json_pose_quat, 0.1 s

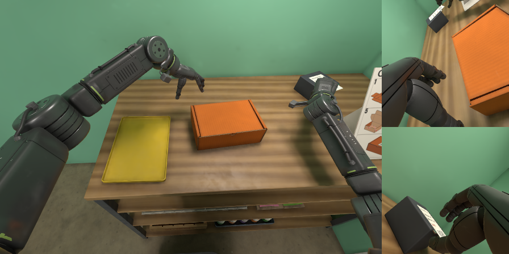R 655 -524 106, 53 -48 -69, 63 -32 71, 33, tips 12 16 105, 17 62 105, 3 62 106, -11 63 103, -23 65 91. L 630 -27 137, 2 -5 -100, -35 94 -5, 81, tips 13 9 104, 18 -86 105, 3 -88 105, -10 -89 102, -23 -87 86. Base. Head -3 49. Camera 132 -6 531, 65 -3 -76, -5 -100 0
{"right": {"position": [0.655, -0.524, 0.106], "rotation": [0.371, 0.801, 0.452, 0.124], "gripper": 0.033, "thumb": [0.012, 0.016, 0.105], "index": [0.017, 0.062, 0.105], "middle": [0.003, 0.062, 0.106], "ring": [-0.011, 0.063, 0.103], "little": [-0.023, 0.065, 0.091]}, "left": {"position": [0.630, -0.027, 0.137], "rotation": [0.003, -0.177, 0.984, -0.027], "gripper": 0.081, "thumb": [0.013, 0.009, 0.104], "index": [0.018, -0.086, 0.105], "middle": [0.003, -0.088, 0.105], "ring": [-0.010, -0.089, 0.102], "little": [-0.023, -0.087, 0.086]}, "base": [0.000, 0.000, 0.000], "head": [-0.052, 0.861]}

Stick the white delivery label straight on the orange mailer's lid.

{"right": {"position": [0.657, -0.531, 0.103], "rotation": [0.384, 0.799, 0.446, 0.123], "thumb": [0.013, 0.016, 0.105]}, "left": {"position": [0.630, -0.028, 0.136], "index": [0.018, -0.088, 0.104], "middle": [0.003, -0.087, 0.106]}}
